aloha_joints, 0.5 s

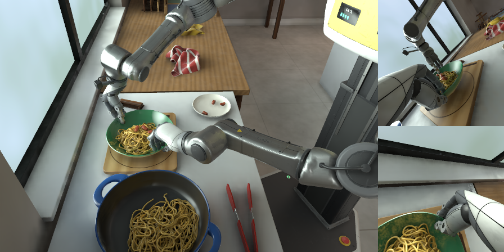R joints 53 40 -66 64 58 -74 102, 725 -327 72, -18 38 -91, 39 -82 -42, 0, tips 17 41 134, 25 55 136, 7 57 136, -11 54 131. L joints 42 16 -67 77 44 -18 1, 631 -144 71, 18 -38 -91, -39 82 -42, 0, tips 17 -42 134, 25 -58 135, 7 -57 136, -11 -59 131. Torso joints 815. Base. Camera 816 466 705, -31 -69 -65, -92 40 2
[0.726, 0.283, -1.178, 1.350, 0.759, -0.308, 0.023, 0.00, 0.017, -0.042, 0.134, 0.025, -0.058, 0.135, 0.007, -0.057, 0.136, -0.011, -0.059, 0.131, 0.920, 0.699, -1.151, 1.120, 1.013, -1.284, 1.773, 0.00, 0.017, 0.041, 0.134, 0.025, 0.055, 0.136, 0.007, 0.057, 0.136, -0.011, 0.054, 0.131, 0.815, 0.000, 0.000, 0.000]

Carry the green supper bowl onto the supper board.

[0.723, 0.274, -1.196, 1.314, 0.776, -0.275, 0.004, 0.00, 0.018, -0.062, 0.126, 0.023, -0.049, 0.131, 0.006, -0.050, 0.132, -0.011, -0.058, 0.130, 0.911, 0.673, -1.156, 1.075, 1.004, -1.257, 1.761, 0.00, 0.017, 0.063, 0.125, 0.022, 0.043, 0.131, 0.006, 0.051, 0.133, -0.011, 0.052, 0.130, 0.815, 0.000, 0.000, 0.000]
